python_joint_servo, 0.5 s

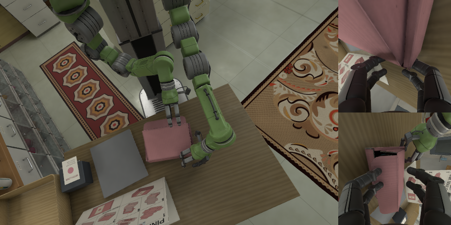R joints -43 -20 75 71 5 -118 80, 523 24 1035, 68 -12 -72, 71 -13 69, 55, tips 18 -36 146, 18 35 146, -18 35 146, -18 -35 146. L joints -3 42 31 21 67 -103 -65, 703 22 932, 12 -58 -80, 20 81 -56, 36, tips 19 26 147, 18 -26 147, -18 -26 147, -18 26 147. Torso joints 702. Base. Camera 794 14 1771, -39 0 -92, 30 94 -13
right.servo_j([-0.754, -0.342, 1.310, 1.243, 0.096, -2.053, 1.396])
right.gripper.move(0.055)
right.move_thumb(0.018, -0.036, 0.146)
right.move_index(0.018, 0.035, 0.146)
right.move_middle(-0.018, 0.035, 0.146)
right.move_ring(-0.018, -0.035, 0.146)
left.servo_j([-0.050, 0.738, 0.534, 0.375, 1.177, -1.791, -1.131])
left.gripper.move(0.036)
left.move_thumb(0.019, 0.026, 0.147)
left.move_index(0.018, -0.026, 0.147)
left.move_middle(-0.018, -0.026, 0.147)
left.move_ring(-0.018, 0.026, 0.147)
torso.move(0.702)
base.move(0.000, 0.000, 0.000)

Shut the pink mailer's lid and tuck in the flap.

right.servo_j([-0.658, -0.234, 1.285, 1.106, 0.217, -2.054, 1.362])
right.gripper.move(0.015)
right.move_thumb(0.018, -0.019, 0.143)
right.move_index(0.018, 0.012, 0.141)
right.move_middle(-0.018, 0.012, 0.141)
right.move_ring(-0.018, -0.011, 0.141)
left.servo_j([-0.051, 0.738, 0.534, 0.375, 1.176, -1.790, -1.130])
left.move_thumb(0.019, 0.025, 0.147)
